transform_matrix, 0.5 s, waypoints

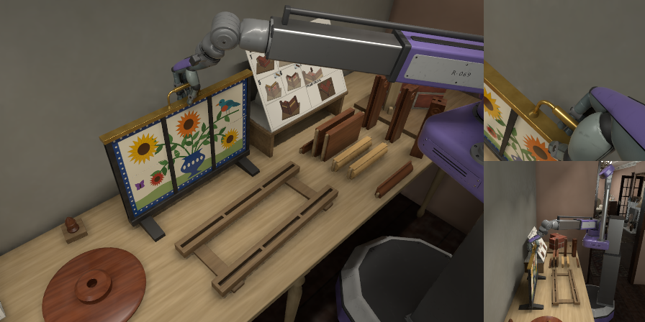R 436 781 361, -9 14 -99, 86 50 -1, 18, tips 18 29 122, 20 63 123, 4 61 123, -12 58 118, -28 59 108. Base. Camera -403 978 904, 68 -30 -68, -40 -92 0
matrix: -0.494 0.865 -0.091 0.436 0.854 0.502 0.136 0.781 0.163 -0.010 -0.987 0.361; gripper: 0.018; thumb: 0.018 0.029 0.122; index: 0.020 0.063 0.123; middle: 0.004 0.061 0.123; ring: -0.012 0.058 0.118; little: -0.028 0.059 0.108
base: 0.000 0.000 0.000

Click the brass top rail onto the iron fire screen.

matrix: -0.494 0.866 -0.082 0.436 0.855 0.500 0.139 0.781 0.161 -0.002 -0.987 0.374; gripper: 0.023; thumb: 0.018 0.026 0.121; index: 0.020 0.066 0.123; middle: 0.004 0.063 0.123; ring: -0.013 0.061 0.119; little: -0.028 0.061 0.108
